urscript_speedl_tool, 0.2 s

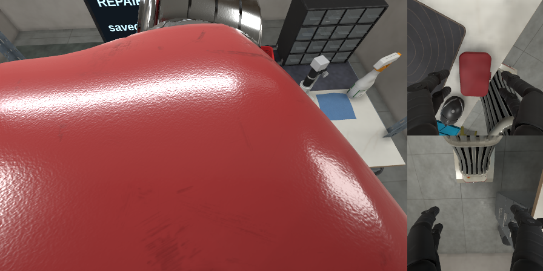R 313 594 -41, 0 100 0, -7 0 100, 126, tips 18 -74 147, 18 74 147, -18 74 147, -18 -74 147. L 204 741 302, 0 100 0, 49 0 -87, 95, tips 18 56 146, 18 -56 147, -18 -56 147, -18 56 147. Camera 798, 0 88 47, 100 0 0

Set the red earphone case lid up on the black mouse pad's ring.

speedl(in_tool([0.000, 0.000, 0.000, 0.00, 0.00, 0.00]), a=5) # right
rq_move(0) # right
set_thumb([0.000, 0.000, 0.000]) # right
set_index([0.000, 0.000, 0.000]) # right
set_middle([0.000, 0.000, 0.000]) # right
set_ring([0.000, 0.000, 0.000]) # right
speedl(in_tool([0.001, -0.001, 0.009, 0.00, 0.00, 0.00]), a=5) # left
rq_move(71) # left
set_thumb([0.000, -0.023, -0.003]) # left
set_index([0.000, 0.009, 0.001]) # left
set_middle([0.000, 0.009, 0.001]) # left
set_ring([0.000, -0.012, 0.001]) # left
